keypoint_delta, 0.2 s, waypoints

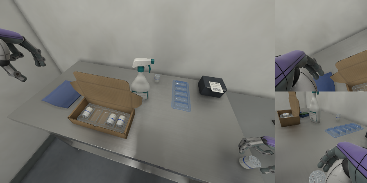R 424 444 72, -46 85 -26, -49 0 87, 53, tips 15 13 124, 24 81 125, 6 81 125, -10 40 66. L -320 178 259, 0 100 0, 0 0 -100, 59, tips 15 -9 124, 23 -83 125, 6 -84 125, -10 -40 66. Base. Head 0 47. Camera 497, 0 73 68, 100 0 0

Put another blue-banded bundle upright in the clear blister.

R500499500498501504503501496t500503500i500498500m500498500r500500499 L500500500t500499500i500500500m500500500r500500500
